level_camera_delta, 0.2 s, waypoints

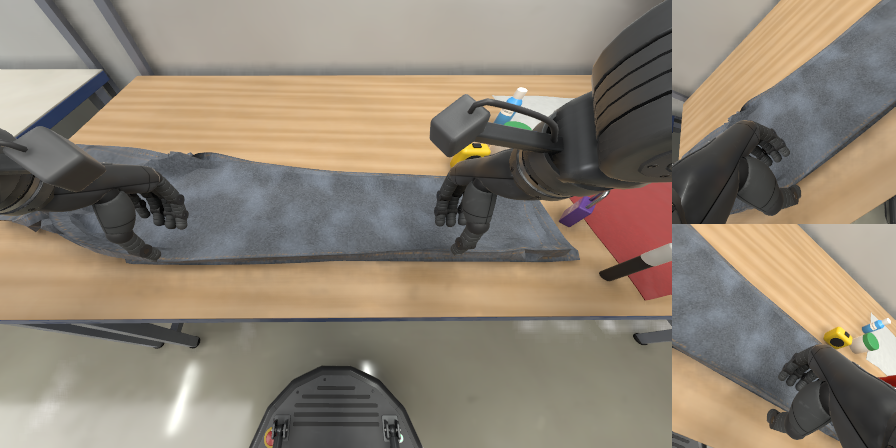R 162 266 168, -1 97 -24, 4 24 97, 40, tips 15 19 124, 20 74 125, 4 75 125, -13 74 122, -27 77 110. L -237 266 161, -2 98 -18, -7 -18 -98, 40, tips 15 -19 124, 21 -75 125, 4 -74 125, -12 -75 122, -28 -77 109. Base. Head 0 38. Camera 349, 0 83 56, 100 0 0

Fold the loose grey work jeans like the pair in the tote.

R501500501500500500500t500500500m500500500r500500500l500500500 L501500501500500500501t500500500m500500500r500500500l500500500 B527466499 E500500
